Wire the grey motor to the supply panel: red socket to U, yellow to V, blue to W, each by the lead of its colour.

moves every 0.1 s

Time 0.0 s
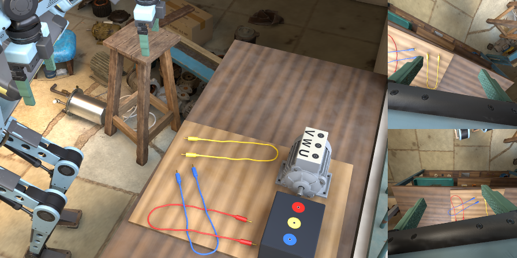C546 R411668446501600500515500599110e353644406 L465693519500600500516500599110e436663586

hold
B503501506
B512503520
B524505537
B533507552
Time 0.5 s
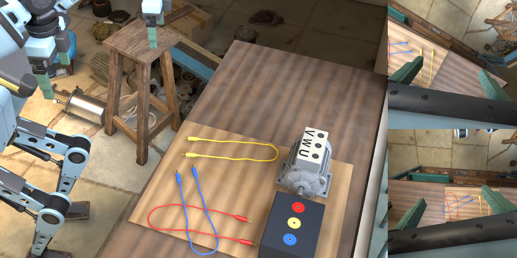C546 R419668451501600500509500600110e365644407 L469692527500600500511500599110e437663592

B537509559
B536509558
B530508549
B521506535
B510502517
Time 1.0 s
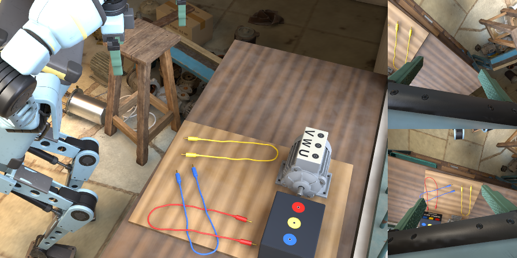C546 R451669472500600500490500599110e404644418 L485693556500600500491500600110e440663613

hold
hold
hold
hold
hold
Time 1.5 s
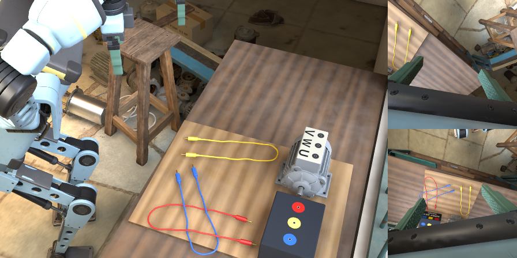C546 R451668472501600500489500599110e405644418 L485693556500600500491500600110e439663613

hold
hold
hold
R501500499500501500500
R501500496500502499500
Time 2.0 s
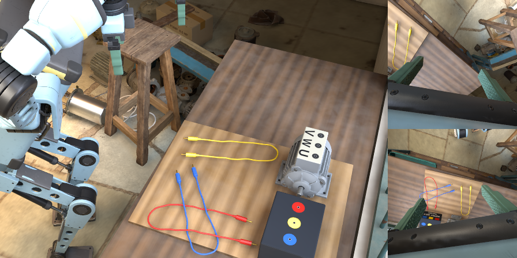C546 R451668472501600500490500600110e405644418 L485693556500600500491500600110e439663613

R502499493501504499500
R503499490501505499500
R504500487501507498500e491502494
R504500483502509498500e488503493
R504499480502510497500e488505491
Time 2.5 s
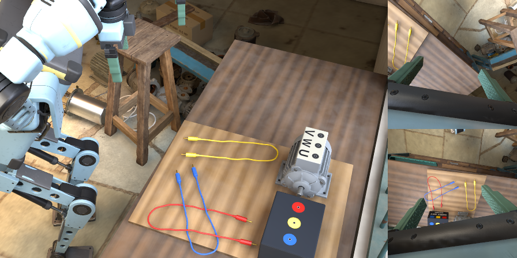C546 R453668465504600503503497600110e402646415 L485693556500600500491500600110e439663613

R505500477503512497500e489507489
R506501474503513497500e487508488
R506502471503514497500e487509487
R505503469504515497500e486511486
R504505466505516498500e485513485
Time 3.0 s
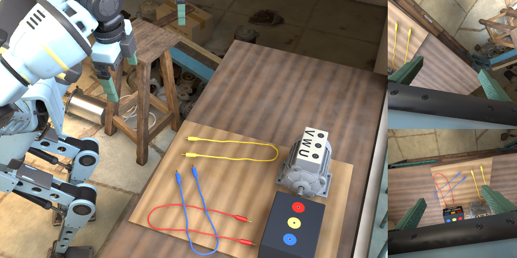C546 R456669449511599508529489595110e395651408 L485693556500600500491500600110e439663613

R504508464505517498500e485515485
R504510462505518498500e485517484
R504513462506518499500e486519484
R503516461507518499500e486521484
R503519461507518499500e487523484
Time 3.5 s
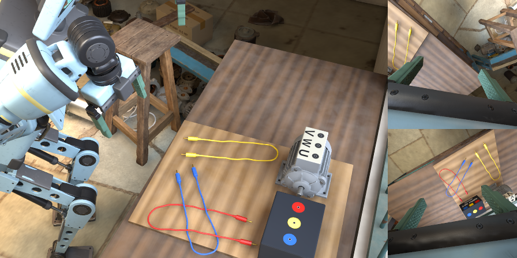C546 R459676428517597516558477578110e387661399 L485693556500600500491500600110e439663613

R503522462507518500500e490524484
R504526464507517501500e492526484
R505530467507517502500e494527485
R505534470508516503500e496527487
R506537473508515504500e499529488
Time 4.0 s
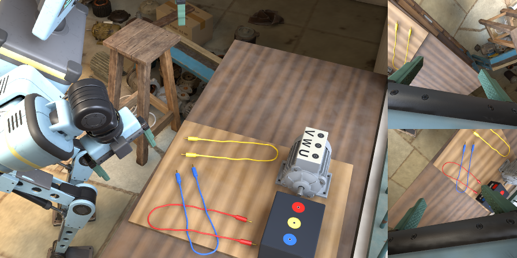C546 R461691411520595524579470554110e383675390 L485693556500600500491500600110e439663613

R508538477507515504500e503531488
R510540482507514505500e504529490
R511542487506512505500e508529491
R512542492505510506500e509527493
R514541497505509506500e513527494
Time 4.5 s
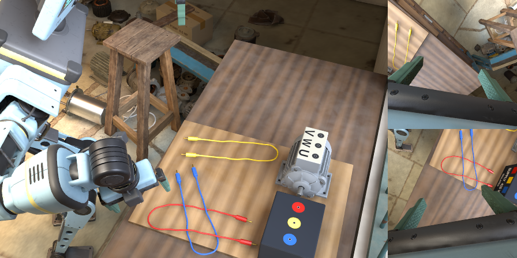C546 R467713403518593531592473529110e386692385 L485692556500600500491500600110e439663613

R516541501504509506500e516525496
R517540505503508506500e518524497
R517539508502506507500e520524498
R518534512500505506500e521518500
R517533514499505506500
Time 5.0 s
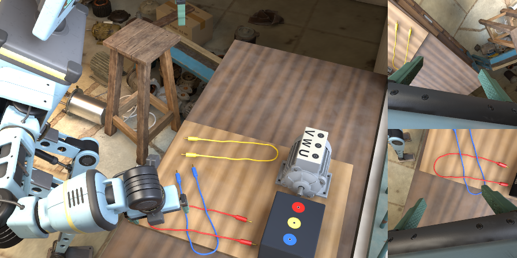C546 R477736407510594534598485514110e397705384 L485693556500600500491500600110e439663613

R517530515499504506500
R517528516498503505500e524512503
R517525517496502505500e523508505 Le499498501
R516521517495502504500e522505504
R517519517494502503500e523502505
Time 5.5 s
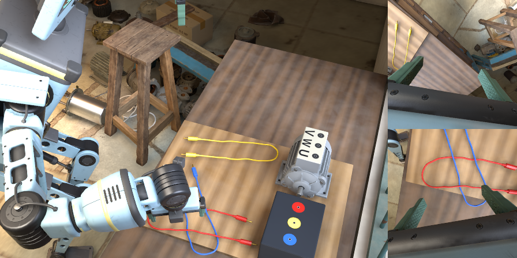C546 R487750416503596528599494509110e409710386 L485693556500600500491500600110e439663613

R515517515494501503500e521500506
R513515513494501503500e519499506
R512513512494501502500e517498506
R511510510493501501500e518498507
R510508509493501501500e515495506
